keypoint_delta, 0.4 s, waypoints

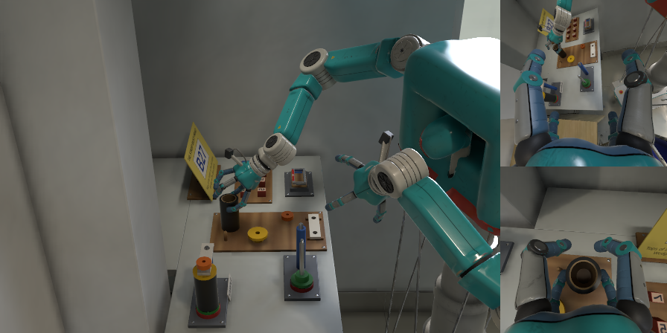R -114 980 1480, -77 64 -5, 41 55 73, 62, tips 0 -32 122, 29 0 121, 0 43 123, -44 0 123. L 196 715 1090, -21 63 75, 84 -27 46, 126, tips 0 73 123, 73 0 123, 0 -73 123, -73 0 123. Base. Camera 1091, -2 51 86, 100 4 0

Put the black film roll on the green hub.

R510470480504505508496495492t500496501i508500502m500489500r513500500 L500501501 B500500500
